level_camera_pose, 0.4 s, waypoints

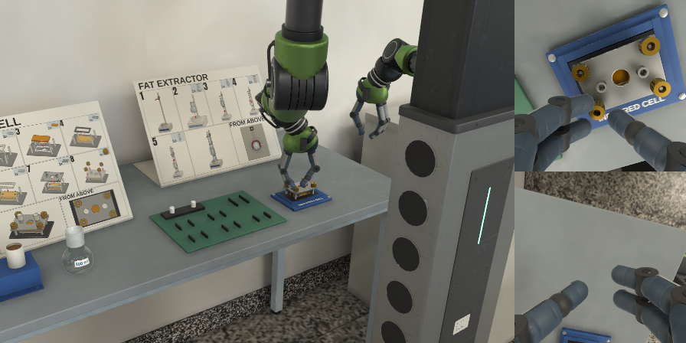R 328 539 1529, 0 100 0, 80 0 -59, 20, tips 0 -19 146, 12 18 146, -12 18 146. L 120 620 1350, -1 100 -1, 99 1 15, 12, tips 0 15 146, 12 -14 147, -12 -14 147. Base. Camera 681, 1 40 92, 100 -2 0
R582635632500600500580500441020t500500500i500500500m500500500 L530655588499600499599501515012t500500500i500500500m500500500 B500500500

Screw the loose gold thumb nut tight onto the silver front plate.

R582635632501600500580500441020i500501500 L530655588499600499546501589012i500500501
